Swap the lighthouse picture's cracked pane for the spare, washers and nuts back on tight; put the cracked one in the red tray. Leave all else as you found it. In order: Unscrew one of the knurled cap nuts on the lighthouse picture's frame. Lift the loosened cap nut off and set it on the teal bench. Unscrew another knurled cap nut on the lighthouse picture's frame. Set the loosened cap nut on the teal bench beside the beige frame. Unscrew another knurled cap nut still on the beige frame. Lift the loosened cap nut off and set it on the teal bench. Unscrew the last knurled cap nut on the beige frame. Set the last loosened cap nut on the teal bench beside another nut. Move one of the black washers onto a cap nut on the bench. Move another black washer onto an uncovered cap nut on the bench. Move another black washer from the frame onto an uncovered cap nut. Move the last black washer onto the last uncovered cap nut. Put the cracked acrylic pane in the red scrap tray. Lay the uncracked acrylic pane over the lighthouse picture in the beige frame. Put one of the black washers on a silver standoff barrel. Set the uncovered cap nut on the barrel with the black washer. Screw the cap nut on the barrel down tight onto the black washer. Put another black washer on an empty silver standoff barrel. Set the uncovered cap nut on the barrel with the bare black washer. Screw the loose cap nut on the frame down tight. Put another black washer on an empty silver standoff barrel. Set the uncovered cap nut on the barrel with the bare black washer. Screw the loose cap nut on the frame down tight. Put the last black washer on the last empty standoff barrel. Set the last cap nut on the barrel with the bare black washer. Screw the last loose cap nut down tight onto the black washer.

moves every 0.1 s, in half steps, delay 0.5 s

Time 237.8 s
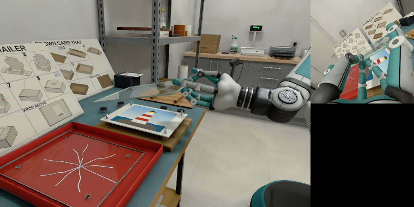C520 R523535391410493543494600503003t500493646i589471645m506509644r494509644l411471645e655494417

R503532501501502502500
R506532499500502500500m499477486r501478487
R510530497500500500500
R510528497499500498500
R510528497497500493500
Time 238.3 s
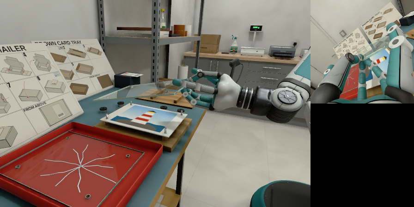C520 R523537391410493542493600503003t500493645i589471645m506509644r494509644l411471645e654494418

R510526497494500487500m500477487r500478487
R510526497491500482500
R508526498490500478500t500534466r499477488
R506524499489500477500
R506526499488500475500
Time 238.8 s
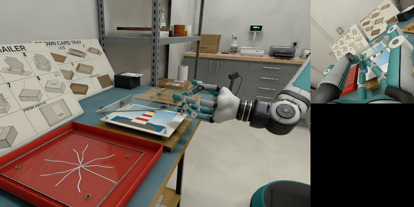C520 R524546391410496543497600502003t500494645i589471645m506509644r494509644l411471645e653497416

R505528497487500473500t500532469r500477487
R504528498487500473500
R504520500490500478500
Rt500530471r501476486
Rm499475485r501475485
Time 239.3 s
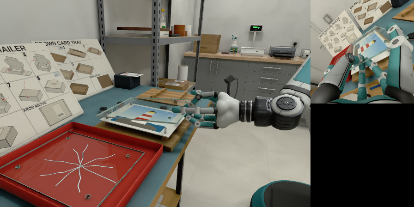C520 R525555390411518542516598492002t500496643i589471645m507509644r493509645l411471645e654495416

R503498501
R503498501497500499500
hold
R503496501499500498500
hold
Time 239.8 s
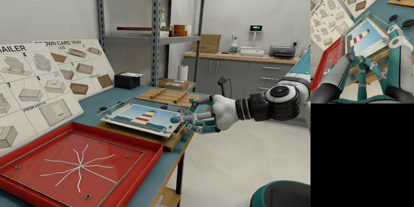C520 R526561390416536540533593485003t500497643i589471645m507510645r493510645l411471645e654494418

Rt500529472m498475484
R501496502
R498496505
R496496506500498500500
R494496505
R494496505t501528473m498474484r501475484
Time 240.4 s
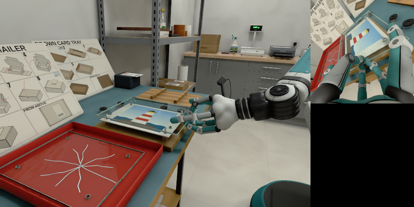C520 R526561390416537540534593484003t500497643i589471645m507510645r493510645l411471645e654494418

R494498505
R495498504
R497496504
R499496503
R499498503
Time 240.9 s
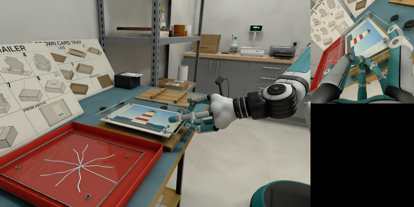C520 R524561391416537539534593484003t500497643i589471645m507510645r493510645l411471645e654494418

R499498503
R499496503
Rt501528474r501474484
hold
R503498501500498500500
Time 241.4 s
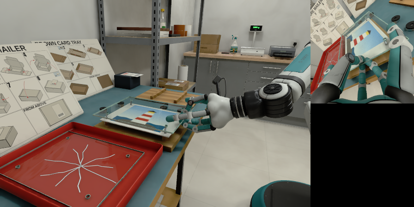C520 R523561392416537539534593484003t500497643i589471645m507510645r493510645l411471645e653495419

hold
hold
R504496503497500493500t501527475m498474483
R504496503494500487500
R504498503493500486500
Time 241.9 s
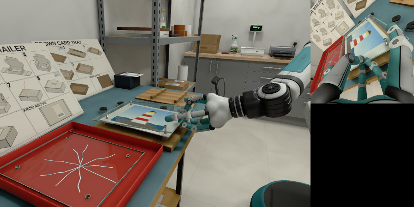C520 R522561392416538539534593484002t500497643i589471645m507510645r493510645l411471645e653495419

R503502501494500487500
R503500501495500489500
R503502501495500489500
R503502501495500489500
R503502501495500489500t501526476m497473482
